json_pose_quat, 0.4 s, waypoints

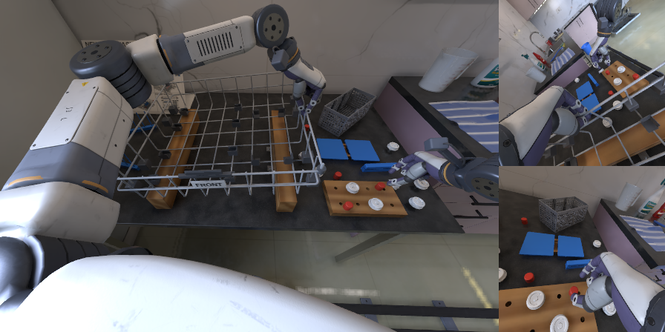R 523 -306 91, 7 30 -95, 97 -26 -1, 22, tips 15 21 125, 15 72 125, 6 44 74, -10 40 66, -21 39 59. L 580 -10 222, 2 -8 -100, -25 96 -8, 0, tips 16 -44 123, 24 -49 125, 6 -45 122, -10 -43 56, -22 -42 51. Base. Camera 123 21 512, 59 17 -79, 28 -96 0
{"right": {"position": [0.523, -0.306, 0.091], "rotation": [0.099, -0.784, -0.601, -0.118], "gripper": 0.022, "thumb": [0.015, 0.021, 0.125], "index": [0.015, 0.072, 0.125], "middle": [0.006, 0.044, 0.074], "ring": [-0.010, 0.040, 0.066], "little": [-0.021, 0.039, 0.059]}, "left": {"position": [0.580, -0.010, 0.222], "rotation": [0.004, -0.128, 0.991, -0.042], "gripper": 0.000, "thumb": [0.016, -0.044, 0.123], "index": [0.024, -0.049, 0.125], "middle": [0.006, -0.045, 0.122], "ring": [-0.010, -0.043, 0.056], "little": [-0.022, -0.042, 0.051]}, "base": [0.000, 0.000, 0.000]}

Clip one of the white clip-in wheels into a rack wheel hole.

{"right": {"position": [0.522, -0.306, 0.092], "rotation": [0.098, -0.784, -0.601, -0.119], "gripper": 0.021, "index": [0.015, 0.071, 0.125], "little": [-0.021, 0.040, 0.059]}, "left": {"position": [0.582, -0.020, 0.190], "rotation": [0.001, -0.129, 0.992, -0.012], "thumb": [0.019, -0.076, 0.105], "index": [0.017, -0.028, 0.114], "middle": [0.004, -0.034, 0.114], "ring": [-0.010, -0.042, 0.056], "little": [-0.021, -0.041, 0.051]}}
